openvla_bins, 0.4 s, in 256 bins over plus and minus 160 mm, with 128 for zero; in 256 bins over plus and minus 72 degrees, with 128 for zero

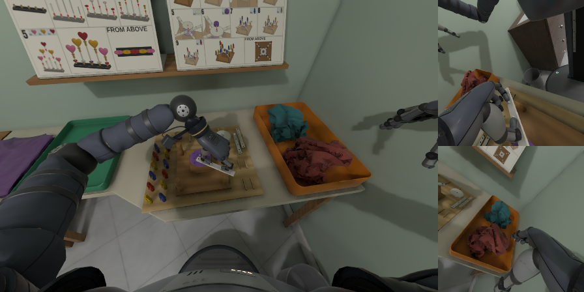R 439 -10 343, 0 66 75, 0 -75 66, 96, tips 15 -12 123, 21 106 124, 4 106 125, -13 107 122, -28 104 102. L -10 70 508, 0 66 75, -90 -33 29, 24, tips 16 -20 106, 17 -74 108, 7 -45 63, -10 -42 56, -22 -42 51. Base. Head 0 49. Camera 570, 0 -66 -75

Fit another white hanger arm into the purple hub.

128 128 128 128 128 128 255 128 128 128 128 128 128 128 128 128 128 128 128 128 128 128 132 129 146 128 138 139 23 128 128 128 128 128 128 128 128 128 128 127 128 128 128 128 128 128 128 128 128
